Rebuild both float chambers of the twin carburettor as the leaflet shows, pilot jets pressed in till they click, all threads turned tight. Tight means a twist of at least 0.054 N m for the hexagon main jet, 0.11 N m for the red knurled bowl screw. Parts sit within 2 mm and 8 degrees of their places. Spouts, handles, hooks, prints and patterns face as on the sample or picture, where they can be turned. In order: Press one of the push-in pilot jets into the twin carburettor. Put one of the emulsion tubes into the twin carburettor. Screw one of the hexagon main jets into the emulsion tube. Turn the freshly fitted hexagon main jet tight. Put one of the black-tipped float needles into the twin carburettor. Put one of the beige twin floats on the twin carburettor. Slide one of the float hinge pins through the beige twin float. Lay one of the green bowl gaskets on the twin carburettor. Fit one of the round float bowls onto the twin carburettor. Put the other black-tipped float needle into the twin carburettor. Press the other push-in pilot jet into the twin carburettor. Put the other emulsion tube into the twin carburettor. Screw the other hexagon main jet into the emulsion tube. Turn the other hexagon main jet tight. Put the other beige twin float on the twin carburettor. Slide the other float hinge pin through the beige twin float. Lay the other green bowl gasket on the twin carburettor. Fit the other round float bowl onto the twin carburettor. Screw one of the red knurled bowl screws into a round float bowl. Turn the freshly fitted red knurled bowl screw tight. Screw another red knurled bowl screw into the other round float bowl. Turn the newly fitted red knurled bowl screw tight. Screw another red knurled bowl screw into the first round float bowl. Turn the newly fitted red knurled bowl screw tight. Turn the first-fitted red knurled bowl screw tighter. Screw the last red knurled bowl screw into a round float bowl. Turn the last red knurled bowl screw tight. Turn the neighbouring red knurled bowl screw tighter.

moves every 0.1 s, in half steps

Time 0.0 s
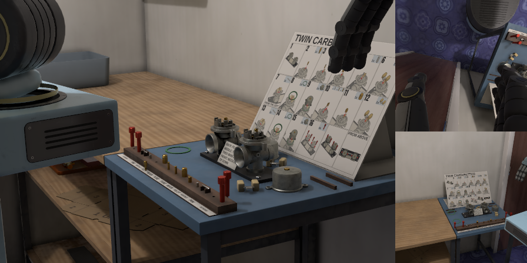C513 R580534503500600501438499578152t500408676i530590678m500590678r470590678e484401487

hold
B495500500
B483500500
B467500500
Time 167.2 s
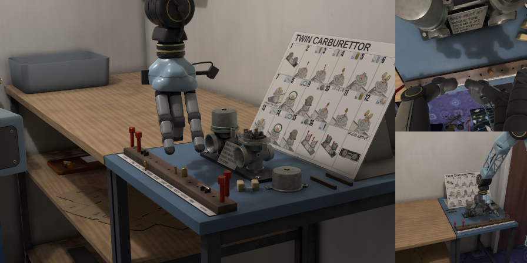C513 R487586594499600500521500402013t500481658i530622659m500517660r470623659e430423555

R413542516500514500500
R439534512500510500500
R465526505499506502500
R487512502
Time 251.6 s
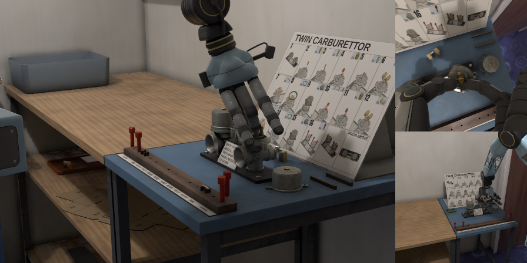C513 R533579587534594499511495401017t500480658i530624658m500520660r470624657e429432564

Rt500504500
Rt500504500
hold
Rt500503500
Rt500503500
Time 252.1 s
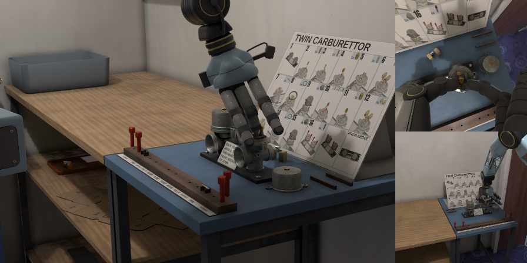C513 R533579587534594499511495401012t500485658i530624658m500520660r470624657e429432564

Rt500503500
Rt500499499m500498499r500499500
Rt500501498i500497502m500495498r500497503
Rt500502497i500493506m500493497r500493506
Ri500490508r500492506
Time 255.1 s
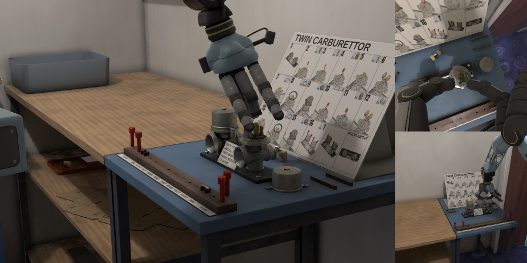C513 R533572587534594499511495401022t500476658i530622659m500522660r470624657e426429561

hold
R504496508500494500500t500501500m500499500
R511496518500488500500
R524504535499474497500
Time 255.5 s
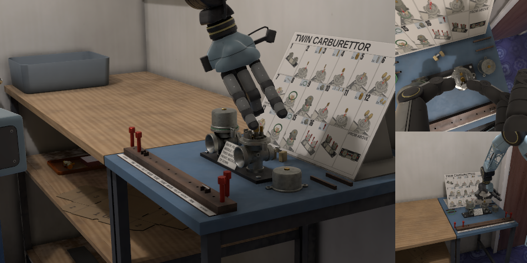C513 R534571589534594500516495402021t500477658i530622659m500521660r470624657e427428561

R534520551499462497500
R539532561499456496500
R541540562501456496500
R537546560501456496500
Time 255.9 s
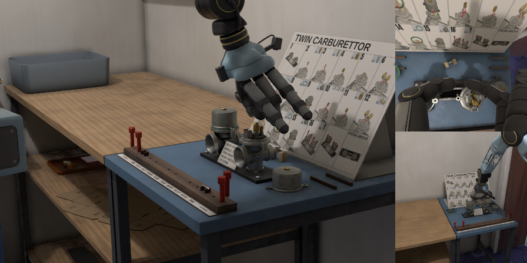C513 R541578601535593510544493411020t500477658i530622659m500521660r470624657e439431560

R536550558501458498500
R530552550501464498500
R525550540503472497500
R513542523503482499500
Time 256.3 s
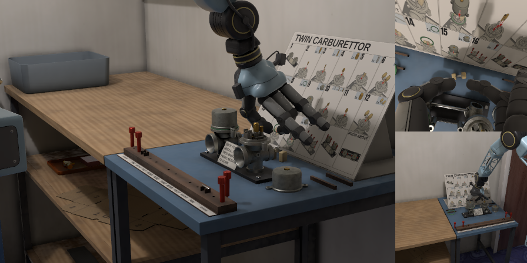C513 R547588610533593517563492423020t500477658i530622659m500521660r470624657e454438559

R507528511503492499500
R501514503
hold
hold
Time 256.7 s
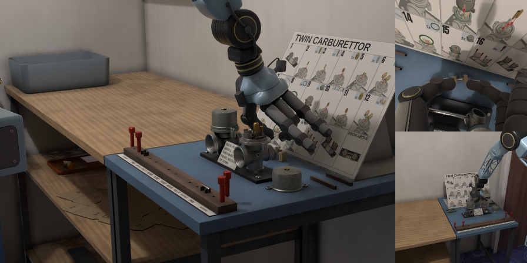C513 R548591611533593519565492424020t500477658i530622659m500521660r470624657e458440559

R500498500
hold
hold
R500510500
R503520499
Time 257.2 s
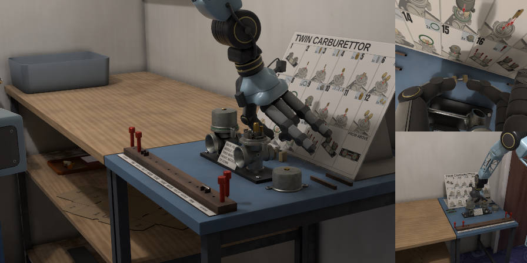C513 R548592611533593519565492424020t500477658i530622659m500521660r470624657e458440559

R503524499
R501518498
R498512499
R498510499
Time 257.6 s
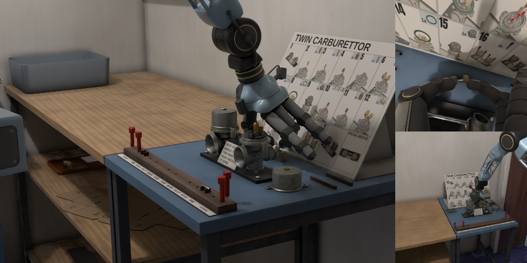C513 R548596611533593519565492424020t500477658i530622659m500521660r470624657e460442559

hold
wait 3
Rt500501500i500502498m500499500
Rt500505500m500496500
hold
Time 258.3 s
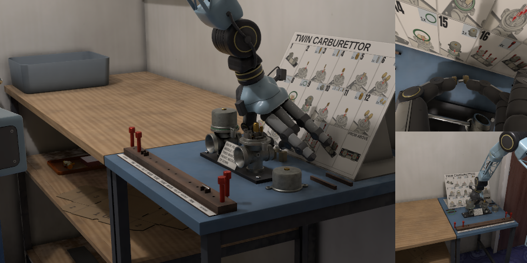C513 R548596611533593519565492424018t500478658i530621660m500520660r470624657e460443560

Ri500503497m500496501
Rt500504500m500495500
Rm500495500
Rt500504500m500495500
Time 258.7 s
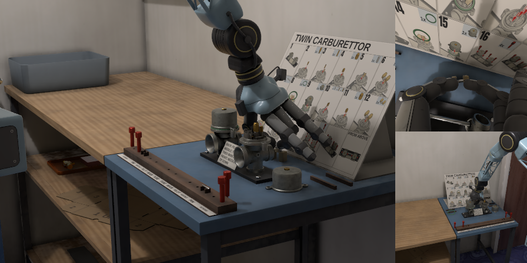C513 R548596611533593519565492424008t500483658i530621661m500514660r470624657e460443560

Rt500504500m500495500
Rt500504500m500495500
Rt500500499m500498499
Rt500502497i500501499m500495496r500497502
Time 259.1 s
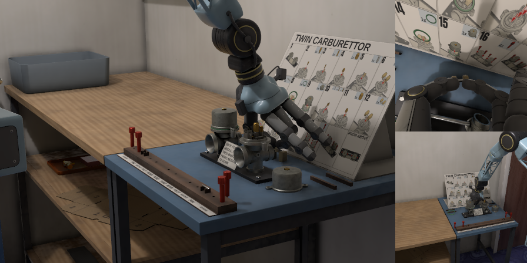C513 R548596611533592519565492424004t500484659i530621661m500512661r470624657e460443560

Ri500497502r500494505
Rt500504498i500496504m500494498r500492506
Ri500495504m500494498r500492506
Ri500496503r500492506
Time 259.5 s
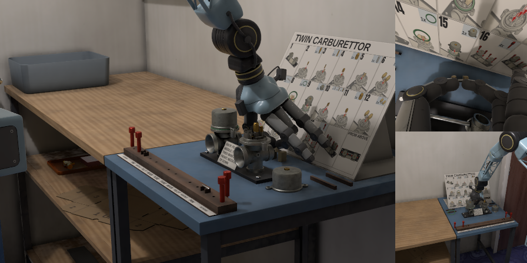C513 R548596611533593519565492424003t500484658i530615665m500511660r470616664e460443560

R502500501i500495504r500492505
R502498501i500495503r500492505
R500490500t500504498i500496503r500492505
R500482500m500494497r500492505
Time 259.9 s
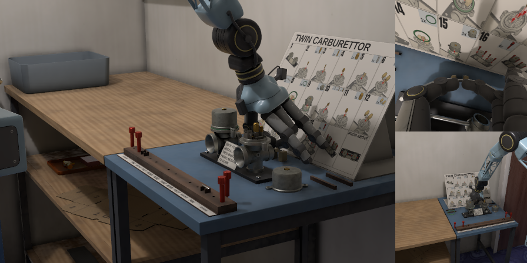C513 R548595611533593519565492424003t500484658i530606671m500511660r470607670e460442559

R500472500r500492505
R501470498r500492504
R500478500
R500490500
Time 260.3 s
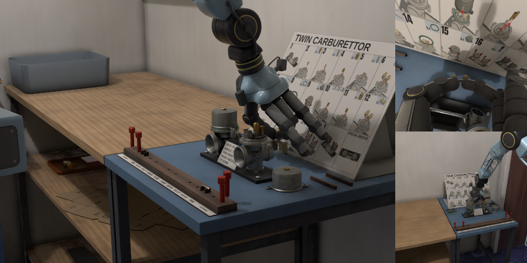C513 R548590611533592519565492424003t500484658i530607671m500511660r470597675e458439558

Rr500497501
hold
hold
R499488497
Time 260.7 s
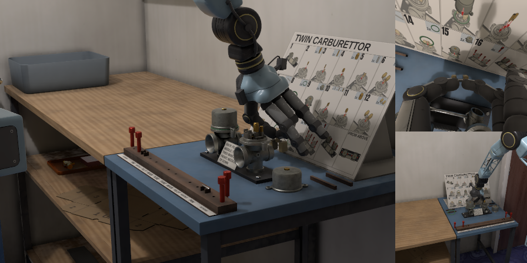C513 R548590611533593519565492424003t500484658i530607671m500511660r470595676e458439558

R498476493
R495452482499500502500
R492438466497500503500
R488428452496502505500
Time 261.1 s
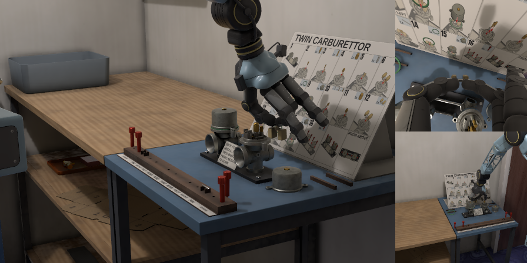C513 R547580606532593518565492424003t500484658i530607671m500511660r470595676e455434555

R484432444496504505500
R484438438496504507500
R484444434496504507500
R482450427494504506500
